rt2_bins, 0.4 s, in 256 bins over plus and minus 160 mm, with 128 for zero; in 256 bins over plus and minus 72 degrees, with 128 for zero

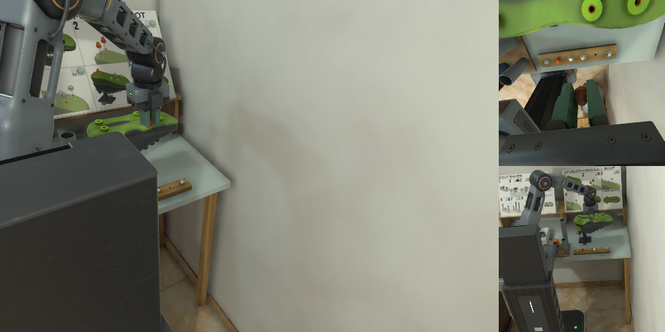R 308 -357 246, 0 -1 -100, 3 -100 1, 16. Base. Camera -442 12 689, 57 -60 -57, -65 -75 14

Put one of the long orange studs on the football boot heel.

0 150 150 129 128 129 201 230 128 128 128
